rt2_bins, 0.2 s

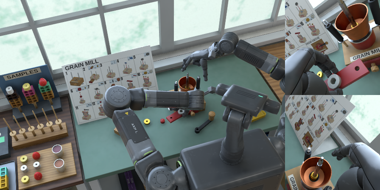R 558 -97 203, -17 24 -95, 78 62 2, 96, tips 15 -11 123, 24 105 125, 6 104 125, -10 41 65, -22 40 58. L 428 13 128, 0 0 -100, -96 -30 0, 28, tips 15 -24 124, 24 -67 125, 6 -67 125, -10 -43 56, -22 -41 51. Base. Camera -461 348 1387, 63 -12 -77, -27 -96 -7

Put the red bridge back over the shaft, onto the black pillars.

0 135 98 114 118 121 139 0 128 128 128 128 127 128 128 128 128 128 128 129 128 128 128 145 117 162 128 128 114 220 128 128 128 128 128 128 128 128 128 128 128 128 128 128 128 128 128 128
